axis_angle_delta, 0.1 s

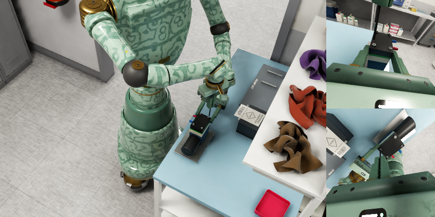R 444 19 202, 0 1 -100, -5 -100 -1, 3. L 425 18 102, 42 -87 -26, -90 -43 0, 56. Base. Camera 1093 -662 1296, -52 36 -77, 56 83 1

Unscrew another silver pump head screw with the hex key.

right position: 0.0 0.1 0.1; rotation: 0.00 0.01 -1.00 30.1; gripper: 0.0
left position: 0.0 0.0 0.0; rotation: -0.43 -0.32 0.84 0.4; gripper: 4.6
base: 0.0 0.0 0.0
